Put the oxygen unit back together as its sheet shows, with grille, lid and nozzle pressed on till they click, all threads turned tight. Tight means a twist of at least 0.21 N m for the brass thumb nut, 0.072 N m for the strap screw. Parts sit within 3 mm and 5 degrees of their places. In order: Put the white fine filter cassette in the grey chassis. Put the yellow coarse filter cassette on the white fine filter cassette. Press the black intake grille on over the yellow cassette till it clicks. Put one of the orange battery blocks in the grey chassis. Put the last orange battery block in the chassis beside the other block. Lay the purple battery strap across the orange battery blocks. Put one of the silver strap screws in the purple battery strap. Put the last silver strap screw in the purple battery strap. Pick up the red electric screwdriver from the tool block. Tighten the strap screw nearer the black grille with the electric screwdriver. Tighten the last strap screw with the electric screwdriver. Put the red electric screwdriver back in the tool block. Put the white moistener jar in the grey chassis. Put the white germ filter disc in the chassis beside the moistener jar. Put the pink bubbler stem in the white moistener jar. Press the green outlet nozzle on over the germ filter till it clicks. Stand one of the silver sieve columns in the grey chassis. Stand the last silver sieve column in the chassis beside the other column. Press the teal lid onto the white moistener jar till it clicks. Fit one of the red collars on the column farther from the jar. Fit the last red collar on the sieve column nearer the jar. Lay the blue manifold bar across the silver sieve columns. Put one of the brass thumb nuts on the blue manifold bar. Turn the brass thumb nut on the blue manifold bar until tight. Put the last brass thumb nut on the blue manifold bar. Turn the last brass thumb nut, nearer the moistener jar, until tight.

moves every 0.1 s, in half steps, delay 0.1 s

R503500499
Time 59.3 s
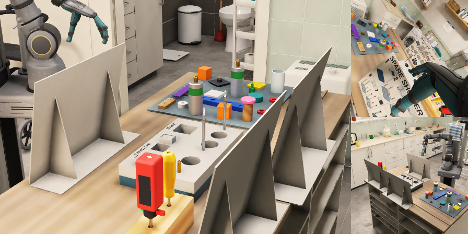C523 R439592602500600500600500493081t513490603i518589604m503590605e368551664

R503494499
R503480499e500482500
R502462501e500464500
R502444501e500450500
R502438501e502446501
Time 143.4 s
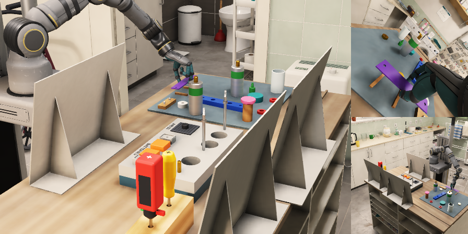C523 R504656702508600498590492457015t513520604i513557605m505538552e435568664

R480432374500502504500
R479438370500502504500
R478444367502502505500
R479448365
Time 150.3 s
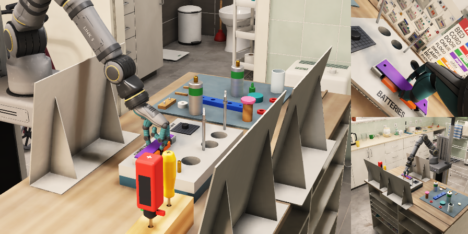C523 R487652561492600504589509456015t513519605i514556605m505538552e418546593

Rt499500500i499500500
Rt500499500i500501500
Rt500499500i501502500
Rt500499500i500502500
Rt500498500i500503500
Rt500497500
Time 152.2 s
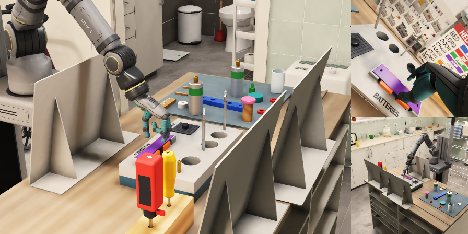C523 R487646561492600504590509456022t513515605i512563605m505537562e415543595

hold
R502480505500502500500
R504464517500506500500
R511454545498516499500
R517456573498524499500
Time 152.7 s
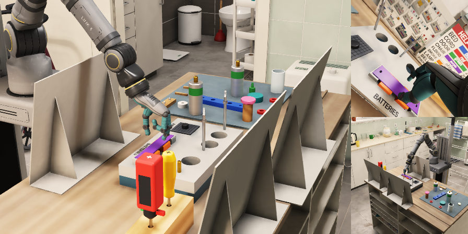C523 R488643562492600504589509455022t513515605i512563605m505537562e415542596

R522464594498528499500
R522472599499528497500
R518482586499524497500
R514490570499518497500
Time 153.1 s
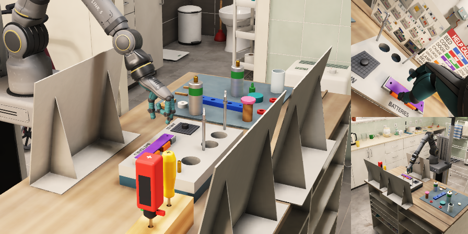C523 R490637575493600504582508443022t513515605i512563605m505537562e417537612

R509494544
R504498523
hold
hold
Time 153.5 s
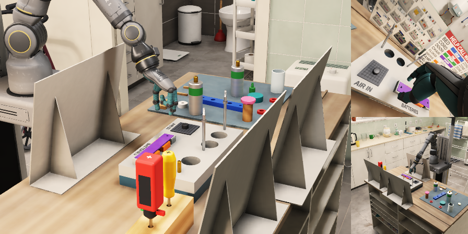C523 R492636584495600504577507437022t513515605i512563605m505537562e418537621

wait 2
Ri500502501
Rt500494501i500508502
Rt500485501i500517501
Rt500478499i500521498
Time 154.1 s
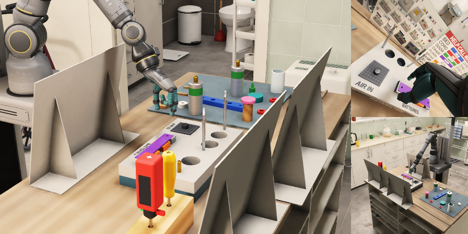C523 R492636584495600504577507437028t513512605i512568607m505537562e418537621

Rt500480498i501517497
hold
hold
hold
